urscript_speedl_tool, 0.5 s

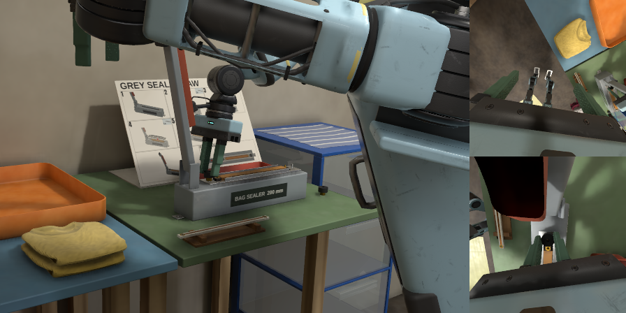R -44 339 1294, -13 97 -18, -78 1 62, 23. L -202 61 883, 0 100 0, 13 0 99, 110. Base. Camera 441, 1 23 97, 100 -4 0

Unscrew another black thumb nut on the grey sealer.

speedl(in_tool([0.002, 0.005, 0.000, 0.30, 0.01, -1.46]), a=5) # right
rq_move(213) # right
speedl(in_tool([0.000, 0.000, 0.000, 0.00, 0.00, 0.00]), a=5) # left
rq_move(0) # left
set_base([0.000, 0.000, 0.000])
